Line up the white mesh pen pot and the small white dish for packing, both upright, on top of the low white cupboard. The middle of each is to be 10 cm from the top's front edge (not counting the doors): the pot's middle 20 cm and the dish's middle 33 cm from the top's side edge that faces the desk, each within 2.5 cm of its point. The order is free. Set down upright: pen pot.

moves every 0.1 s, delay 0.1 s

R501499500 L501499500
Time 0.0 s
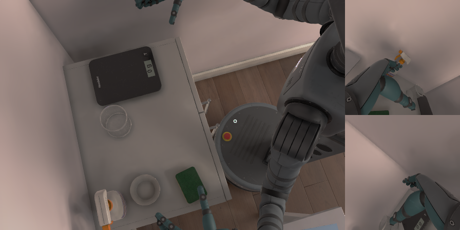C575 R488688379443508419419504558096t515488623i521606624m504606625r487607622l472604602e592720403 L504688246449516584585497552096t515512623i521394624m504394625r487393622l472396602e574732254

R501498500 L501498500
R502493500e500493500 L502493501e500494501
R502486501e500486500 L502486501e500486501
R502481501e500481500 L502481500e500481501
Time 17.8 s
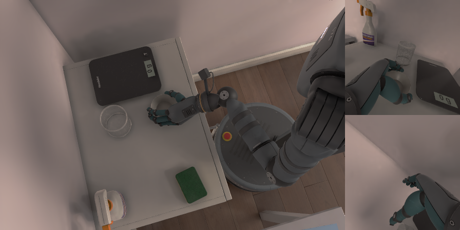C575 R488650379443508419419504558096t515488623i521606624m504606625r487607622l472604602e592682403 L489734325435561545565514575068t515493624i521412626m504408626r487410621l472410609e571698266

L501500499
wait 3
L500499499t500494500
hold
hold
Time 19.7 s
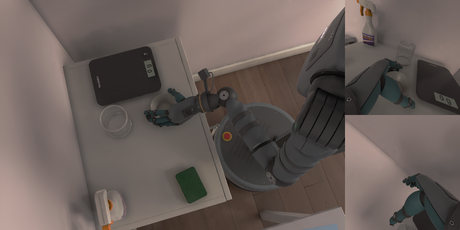C575 R488650379443508419419504558096t515488623i521606624m504606625r487607622l472604602e592682403 L489734325435561545565514575096t515511623i521397625m504395626r488398622l472399604e571698266

Lm500501500l500499500
hold
hold
hold
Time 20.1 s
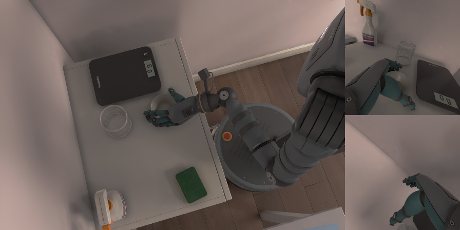C575 R488650379443508419419504558096t515488623i521606624m504606625r487607622l472604602e592682403 L489734325435561545565514575096t515511623i521396625m504396625r488395622l472397603e571698266

hold
L506492496
L512483492
L515474489
L513468486500499500500
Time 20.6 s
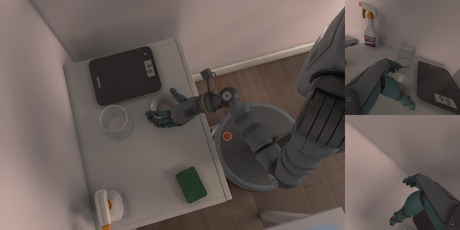C575 R488650379443508419419504558096t515488623i521606624m504606625r487607622l472604602e592682403 L491730323435561545565513575096t515511623i521396625m504396625r488395622l472397603e573698264

L498467481501498500500e498495485
L481468477502496499500e486496488
L468473476503494499500e479498494
L462478477503494499500e476499499
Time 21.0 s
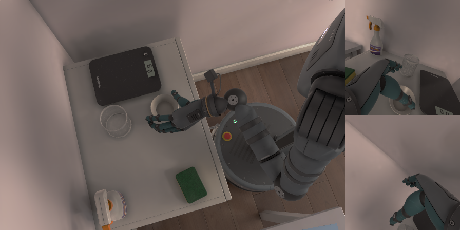C575 R488650379443508419419504558096t515488623i521606624m504606625r487607622l472604602e592682403 L490716315434561544562512577096t515511623i521396625m504396625r488395622l472397603e573695257

L461482478503494500500e474499501
L463486479503494500500e474499501
L468492482502495499500e478498501
L476497486501497499500
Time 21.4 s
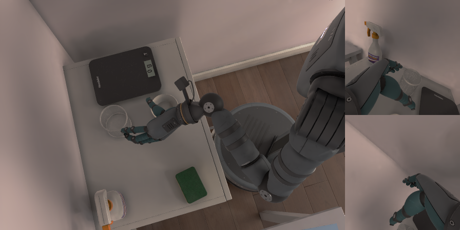C575 R488650379443508419419504558096t515488623i521606624m504606625r487607622l472604602e592682403 L473708306431560541555507583096t515511623i521396625m504396625r488395622l472397603e562695257

L488499493501498500500
L497500498
hold
L502499500
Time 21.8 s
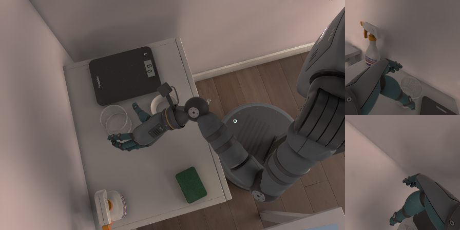C575 R488650379443508419419504558096t515488623i521606624m504606625r487607622l472604602e592682403 L465708302431560539553505585096t515511623i521396625m504396625r488395622l472397603e558694257

L501500501
L497507503
L492515506
L487519508
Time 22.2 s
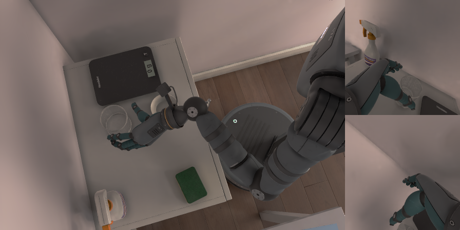C575 R488650379443508419419504558096t515488623i521606624m504606625r487607622l472604602e592682403 L464710303431560539552505585096t515511623i521396625m504396625r488395622l472397603e558694258

L485521509
L487518509
L489514508
L491510505
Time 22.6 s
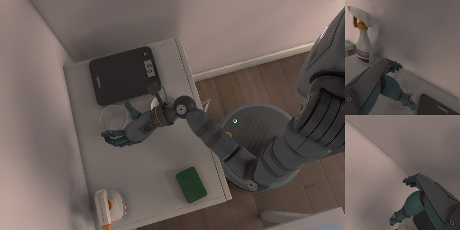C575 R488650379443508419419504558096t515488623i521606624m504606625r487607622l472604602e592682403 L457719307430560539552505585096t515511623i521396625m504396625r488395622l472397603e554696265

L494507504e492499504
hold
L500500500
hold
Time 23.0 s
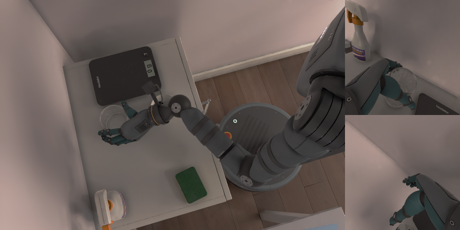C575 R488650379443508419419504558096t515488623i521606624m504606625r487607622l472604602e592682403 L455721308430560539552505585096t515511623i521396625m504396625r488395622l472397603e552696266

hold
Lt500495501i500504501m500502500r500503500l500501501
Lt500489501i500510501m500508500r500509500l500505503
Lt500486501i500513500m500512500r500512500l500508504
Lt500500501i501500500m500512500r500512500l500509504
Li500496500m500511500r500511500l500509504
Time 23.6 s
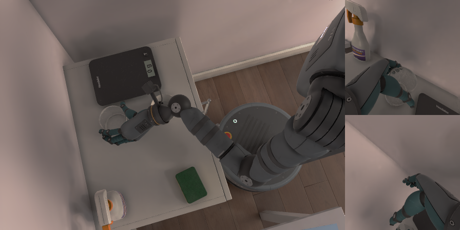C575 R488650379443508419419504558096t515488623i521606624m504606625r487607622l472604602e592682403 L455721308430560539553505585087t515505625i521403625m504403625r488403622l472401605e552696266

Lt500503500i500501501m500498500r500502500l500503501
Lt500492502i500508501m500495500
Lt500486503i500510501m500495500r500497500
L501498500t500490502m500501500r500502500
